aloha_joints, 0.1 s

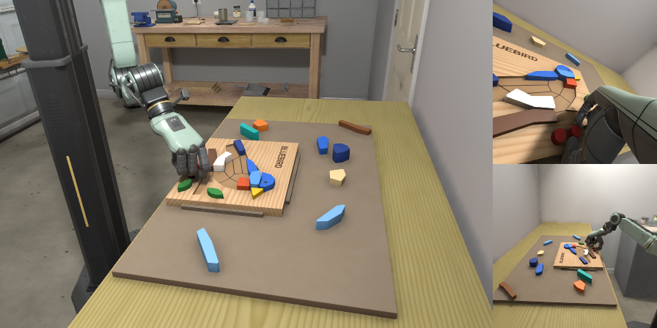R joints 69 -2 113 10 -73 -16, 298 -427 36, 2 -4 -100, 60 -80 4, 15, tips 22 31 129, 24 78 130, 8 53 79, -13 50 70. Torso joints 730. Base. Camera 390 -1269 509, 5 88 -47, 100 -7 -4
[1.210, -0.040, 1.971, 0.180, -1.267, -0.285, 0.13, 0.022, 0.031, 0.129, 0.024, 0.078, 0.130, 0.008, 0.053, 0.079, -0.013, 0.050, 0.070, 0.730, 0.000, 0.000, 0.000]

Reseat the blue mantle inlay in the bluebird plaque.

[1.208, -0.037, 1.988, 0.178, -1.286, -0.279, 0.16, 0.023, 0.029, 0.129, 0.023, 0.082, 0.130, 0.008, 0.052, 0.087, -0.013, 0.049, 0.076, 0.730, 0.000, 0.000, 0.000]
